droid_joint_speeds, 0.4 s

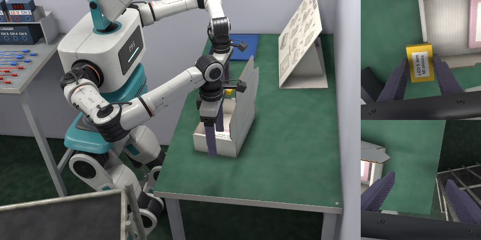R joints 101 46 -84 86 -83 104 -140, 506 -273 190, 0 0 -100, 3 -100 0, 100. L joints 96 31 -89 101 -84 93 -114, 443 110 115, -1 1 -100, -8 -100 -1, 45. Torso joints 302. Base. Camera 814 -1303 1118, -29 73 -61, 95 28 -12

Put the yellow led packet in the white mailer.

[0.00, 0.00, 0.00, 0.00, 0.00, 0.00, 0.00, 0.22, -0.01, -0.53, -0.06, -0.38, -0.01, -0.08, 0.12, 0.67, 0.002, 0.000, 0.000, 0.000]
